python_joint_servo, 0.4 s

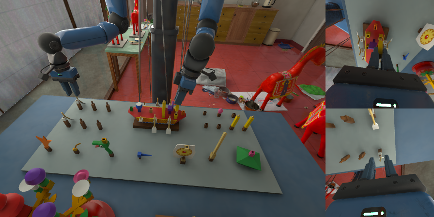R joints 35 -6 100 2 -92 146, 352 -395 121, 4 1 -100, 0 -100 -1, 29. L joints -12 -3 105 12 -100 -76, 412 98 176, 0 -21 -98, 100 0 0, 12. Torso joints 841. Base. Camera 869 53 560, -72 -3 -69, -7 100 4
right.servo_j([0.605, -0.102, 1.739, 0.030, -1.609, 2.540])
right.gripper.move(0.029)
left.servo_j([-0.211, -0.044, 1.837, 0.209, -1.744, -1.321])
left.gripper.move(0.012)
torso.move(0.841)
base.move(0.000, 0.000, 0.000)

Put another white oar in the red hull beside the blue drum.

right.servo_j([0.603, -0.102, 1.729, 0.028, -1.597, 2.538])
left.servo_j([-0.213, -0.044, 1.835, 0.209, -1.741, -1.315])
left.gripper.move(0.008)
